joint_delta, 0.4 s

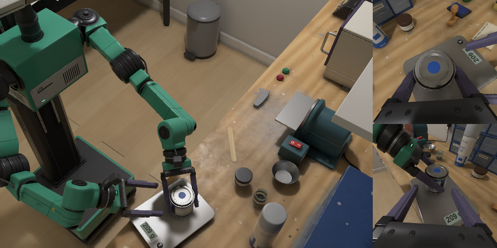R joints 43 30 -18 69 -99 59 -51, 648 -120 87, 60 67 -44, 74 -67 0, 80. L joints 82 -11 -19 5 -136 47 -38, 712 -73 52, 55 -46 -69, -64 -77 1, 71. Torso joints 717. Camera 995 -493 1091, -35 51 -79, 80 60 4

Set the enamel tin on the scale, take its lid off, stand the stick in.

R501497499496499498498500 L506499534491472500494509
